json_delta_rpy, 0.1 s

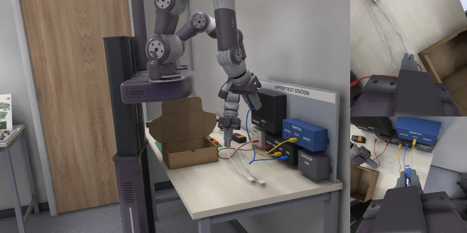R 369 -180 311, 40 41 -82, 71 -70 -1, 16. L 278 73 82, -16 -43 -89, -94 34 0, 2. Base. Camera 219 -1294 540, -12 97 -22, 99 11 -7

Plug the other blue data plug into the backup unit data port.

{"right": {"grip": 0.00}, "left": {"position": {"x": 2.6, "y": 15.7, "z": 2.8}, "grip": 0.00}}
